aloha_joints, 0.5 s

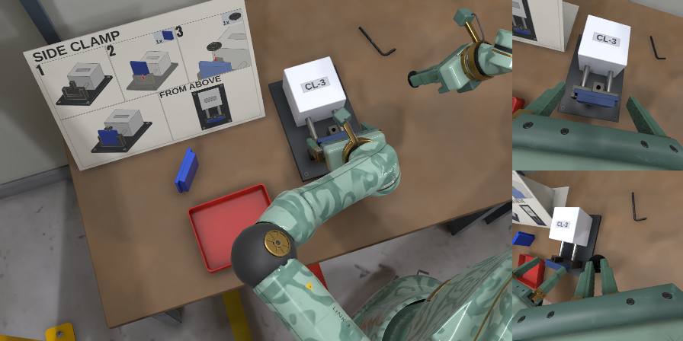R joints 117 72 -122 130 -128 54 -125, 465 -256 176, 49 29 -82, 3 -95 -31, 12. L joints 105 4 -118 103 -150 67 77, 495 -71 119, 56 -26 -79, -41 -91 0, 104. Torso joints 330. Base. Camera 271 345 1273, 23 -20 -95, -67 -74 0
[1.833, 0.072, -2.056, 1.794, -2.621, 1.167, 1.342, 0.94, 2.047, 1.263, -2.124, 2.264, -2.235, 0.944, -2.182, 0.11, 0.330, 0.000, 0.000, 0.000]

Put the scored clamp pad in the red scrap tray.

[1.783, 0.045, -2.092, 1.719, -2.648, 1.116, 1.364, 0.94, 2.049, 1.264, -2.123, 2.266, -2.234, 0.945, -2.184, 0.00, 0.330, 0.000, 0.000, 0.000]
